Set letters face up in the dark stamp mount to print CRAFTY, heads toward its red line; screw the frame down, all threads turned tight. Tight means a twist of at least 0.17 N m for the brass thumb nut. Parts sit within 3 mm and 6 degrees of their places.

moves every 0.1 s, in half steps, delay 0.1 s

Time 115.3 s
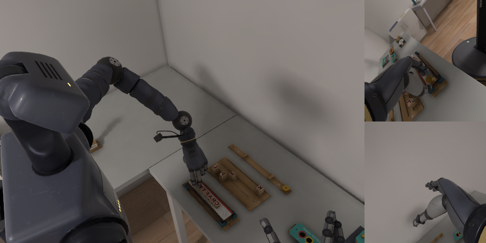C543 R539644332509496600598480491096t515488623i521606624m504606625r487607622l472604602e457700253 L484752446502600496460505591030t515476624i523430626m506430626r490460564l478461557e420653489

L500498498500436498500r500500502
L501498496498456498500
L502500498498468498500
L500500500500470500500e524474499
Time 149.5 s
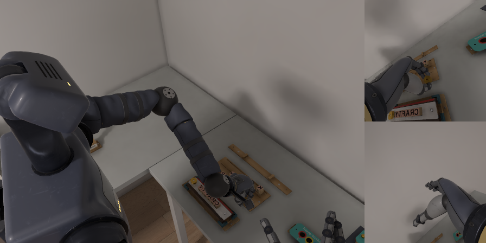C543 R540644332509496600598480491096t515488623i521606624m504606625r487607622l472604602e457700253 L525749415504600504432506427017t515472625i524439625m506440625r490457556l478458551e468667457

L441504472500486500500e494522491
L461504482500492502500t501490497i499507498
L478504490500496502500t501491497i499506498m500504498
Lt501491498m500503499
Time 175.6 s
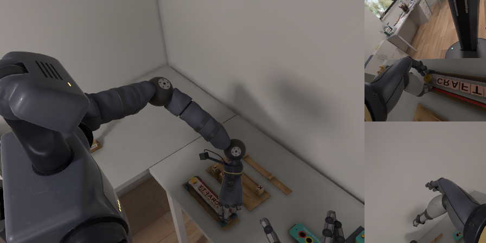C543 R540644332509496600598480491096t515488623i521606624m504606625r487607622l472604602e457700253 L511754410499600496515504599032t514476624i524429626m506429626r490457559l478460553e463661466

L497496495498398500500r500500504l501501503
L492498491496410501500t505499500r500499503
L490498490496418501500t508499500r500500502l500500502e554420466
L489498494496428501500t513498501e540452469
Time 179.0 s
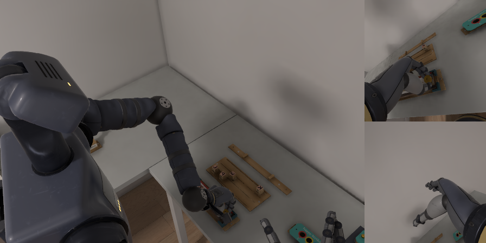C543 R540644331509496600598480491096t515488623i521606624m504606625r487607622l472604602e457700253 L510754409503600504428505430018t516471624i524437625m507439626r490459563l479460557e462674458

L498500502500602500500r500500497l500500498
L498500502498606500500t499491497m499507497l500500498
L498500502498608500500t499490497i499505498r500499497l500499498e460450551
L498500502498608500500t499490497l500499498
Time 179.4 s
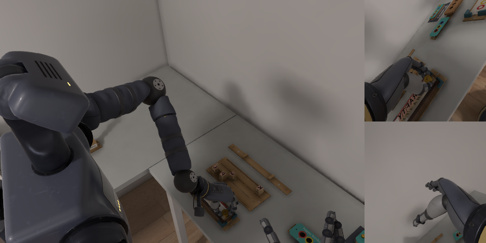C543 R540644331509496600598480491096t515488623i521606624m504606625r487607622l472604602e457700253 L510754409505600501400505493017t516471624i524438625m506439626r490459560l479460554e458662470

L500500502498608500500m500507497r500499498l500499498
L502500502498610500500m500508497r499499498
L502500502498610498500l500499499
L502500502500608500500
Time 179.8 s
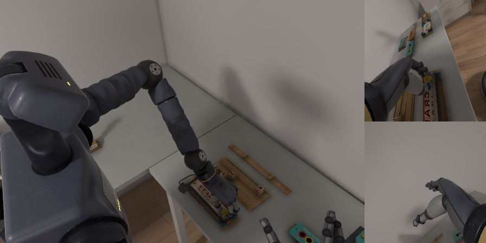C543 R539644332509496600598480491096t515488623i521606624m504606625r487607622l472604602e457700253 L510754409503600497426505567017t516470624i524438625m506439626r490458557l478459552e459649472

L504498499500608500500e551492450
L504498499498608500500e536534458
L502500500500608502500e524556460
L502500500500608500500e525566452
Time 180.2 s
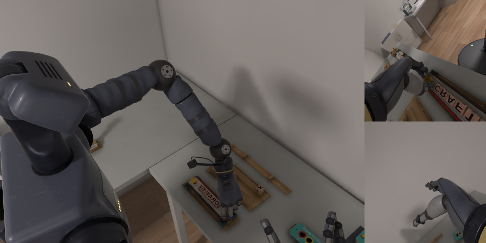C543 R540644331509496600598480491096t515488623i521606624m504606625r487607622l472604602e457700253 L511754409501600494497506600017t517471624i524438625m506439626r490458556l478458551e470647463

L502500500500606500500t497490498r500499499e526570441
L502500500500606502500e530562428
L502500498500602502500e533542422
L502500498500588500500
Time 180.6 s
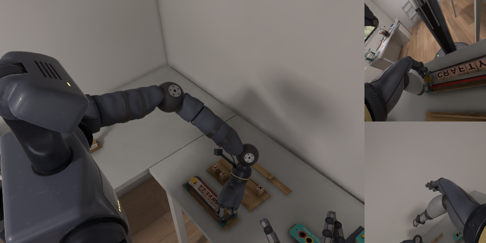C543 R539644331509496600598480491096t515488623i521606624m504606625r487607622l472604602e457700253 L511754409496600496570505572017t515470624i524438625m506439626r490457556l478458551e475661451

L502500498500564500500
L502500500500534500500
L502500500
hold
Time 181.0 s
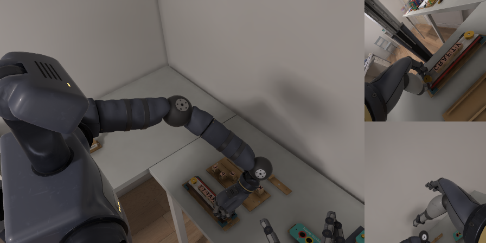C543 R539644331509496600598480491096t515488623i521606624m504606625r487607622l472604602e457700253 L511754409494600498595506531017t515470624i524438625m506439626r490457556l478458551e480663440

hold
L500500500500492500500t500494498i499503499m500506497
L500498500500480500500t500499500i500501500m500501500
L500498500500456500500t500501500i500499500m500499500
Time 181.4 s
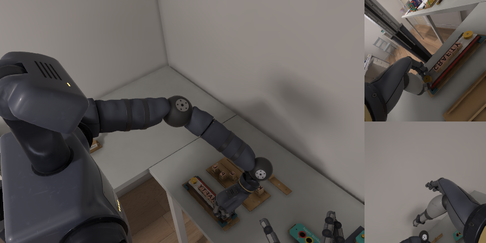C543 R539644331509496600598480491096t515488623i521606624m504606625r487607622l472604602e457700253 L511754409494600498595506531017t515470624i524438625m506439626r490457556l478458551e480663440

L500500500500430498500t501502500i500497500m500498500
L500500500500408498500t501504500i500496500m500497500
L498500502500394500500t500505500i500495500m500493500r500500501l500500501
L498498500498388500500t500504500m500493499r500502504l501502503
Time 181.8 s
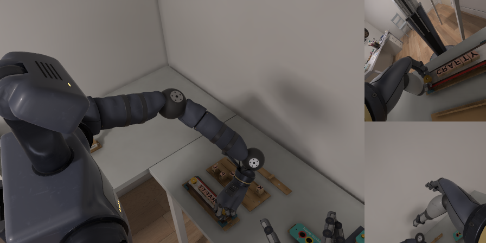C543 R540644331509496600598480491096t515488623i521606624m504606625r487607622l472604602e457700253 L511754409496600497570505571022t515473624i524435625m506436626r490457556l478458551e474663451

L498498500498388498500r500501503l501503504
L498498500500388498500i499499500r500502506l501502505
L498498498500388500500m501500500l500501504e458456552
L497498495498396500500m500501500r500500504l500500503
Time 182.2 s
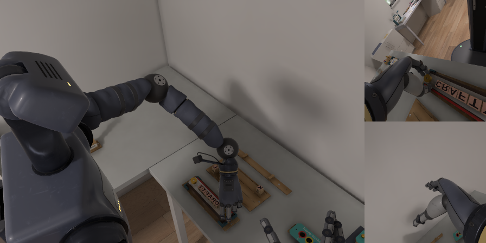C543 R540644332509496600598480491096t515488623i521606624m504606625r487607622l472604602e457700253 L511754410500600496496504600032t514477624i524431625m506429625r490459560l479461555e460660469

L492498491496404501500t505498500m500501500r500500502
L490498490496414499500t509498500r500500502l501500502e558420463
L489500494498426500500t514498501r500500502e540454469
L485506495501434504500t517497501r500500502e522492479
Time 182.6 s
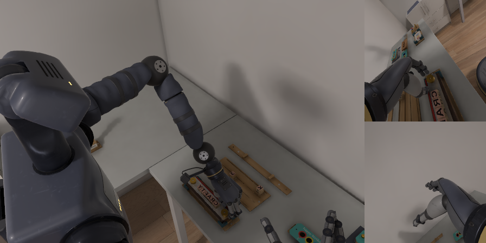C543 R540644332509497600598480491096t515488623i521606624m504606625r487607622l472604602e457700253 L512753410505600495432507573033t503478623i523431625m506430625r490459564l478461558e464644469

L482508492501434504500t519497501e507516492
L481508488498418502500t521499502e487552507
L480508482496400503500t522501502e466600513
L488506490500388502500t513502501e456632503
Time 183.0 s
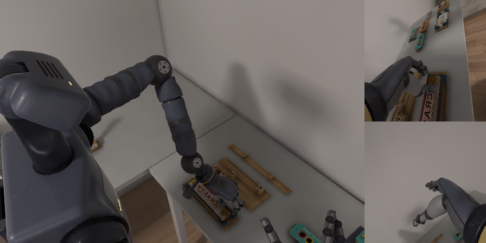C543 R540644332509497600598480491096t515488623i521606624m504606625r487607622l472604602e457700253 L512753410506600498404506529027t511473623i523430625m506430625r490459566l479461559e465646467

L494502499500388502500t503501500e476620474
L495502503500398502500t494502500
L498502500502414502500t492501500
L497502496502444502500e516538460
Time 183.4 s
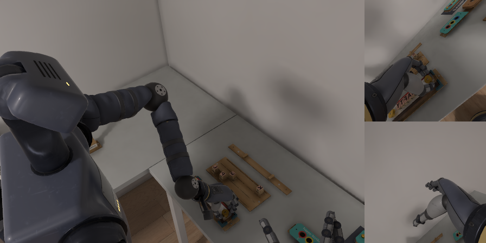C543 R539644331509497600598480491096t515488623i521606624m504606625r487607622l472604602e457700253 L510753409505600502412505452030t522476624i523430625m506430625r490459566l479461559e460669464

L497502495502474500500
L498500498500490500500
hold
hold
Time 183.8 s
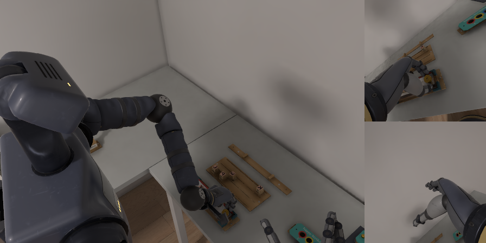C543 R540644331509496600598480491096t515488623i521606624m504606625r487607622l472604602e457700253 L510754409504600504428505431030t516476624i523430625m506430625r490459566l479461559e462674458

hold
Lt499497500i500503500m500503500
Lt499496500i500504500m500505500
Lt500496500i500504500m500505500
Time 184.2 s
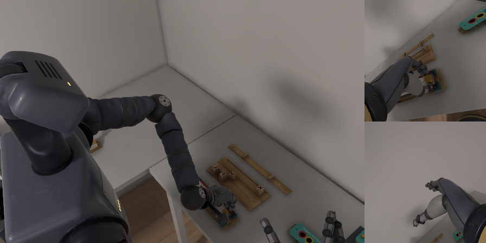C543 R540644331509496600598480491096t515488623i521606624m504606625r487607622l472604602e457700253 L510754409503600503428505430029t515475624i523431625m506431625r490459566l479461559e462674459

L500500500t500496500i500504500m500505500
Lt500496500i500504500m500505500
Lt500496500i500505500m500505500
Lt500501500i500499500m500505500
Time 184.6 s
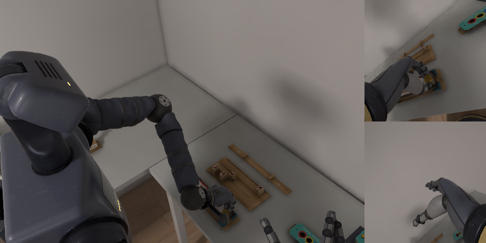C543 R540644332509496600598480491096t515488623i521606624m504606625r487607622l472604602e457700253 L510754409503600503428505430019t515471624i524436625m506437625r490459566l479461559e462674458

Lt500498499i500501499m500501499
Lt501493498i499504499m500502498r500500499l500500499
Lt501491498m500503498r500500497l500500497
L500500500500504500500l501500497
L500500500500524500500i500504499r500500497
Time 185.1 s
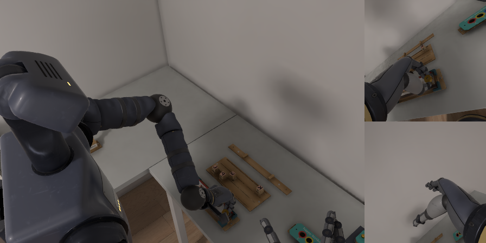C543 R540644332509496600598480491096t515488623i521606624m504606625r487607622l472604602e457700253 L510754409503600503428505431017t515469624i523436626m506439625r490460564l479461558e462674458

L500500502500552500500r500500497l501499497e491466533
L500500502500578500500i500505499
L500500502500594500500r500500497l500500498e479436554
L500500502498602500500t500492498r500499497l500500498e466442554
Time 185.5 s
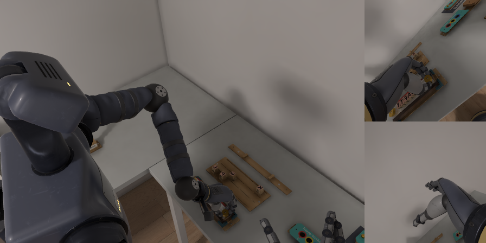C543 R539644331509496600598480491096t515488623i521606624m504606625r487607622l472604602e457700253 L510754409504600502405505468016t516469624i524436626m506439625r490460561l479460554e460668465

L500502502498604500500t500491498i499506498m500504499e463454547
L500502502498606500500t500490497m500505498r500499497l500499498
L500502502498606500500i499507498
L502502500498604500500r500499498l500499499
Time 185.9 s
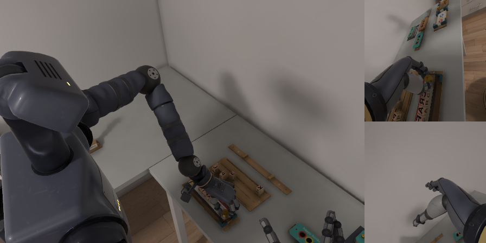C543 R539644332509496600598480491096t515488623i521606624m504606625r487607622l472604602e457700253 L510754410504600498410504543016t516468624i524436626m506439625r490459557l479460552e455656474

L502500500498604500500t499491498l500499499
L502500500498604500500
L502500498498604500500e546500456
L501500496498604500500e531534463
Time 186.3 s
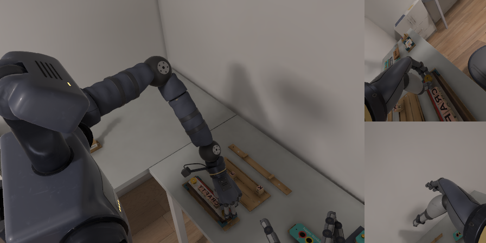C543 R540644331509496600598480491096t515488623i521606624m504606625r487607622l472604602e457700253 L511754410502600495466505594016t516469624i524436626m506440625r490458556l478459551e466644467

L500500498500604502500e525554462
L500502500500604502500e523564454
L500502500500604502500e528564441
L498502498500604500500e527560435
